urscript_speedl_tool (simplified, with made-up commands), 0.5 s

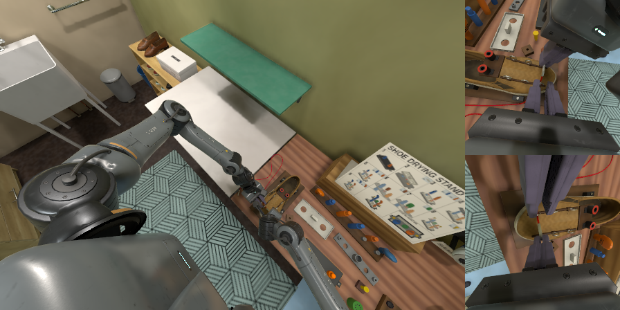R 195 817 46, 31 91 28, 60 -41 68, 4. L 146 807 99, 51 73 -46, -73 9 -68, 14. Base. Camera 922, 0 91 41, 100 0 0

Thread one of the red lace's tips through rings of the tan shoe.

right: speedl(in_tool([-0.008, 0.007, -0.006, 0.00, 0.46, 0.03]), a=5)
right: rq_move(255)
left: speedl(in_tool([0.023, 0.000, 0.002, 0.06, -0.41, -0.04]), a=5)
left: rq_move(218)
set_base([0.000, 0.000, 0.000])
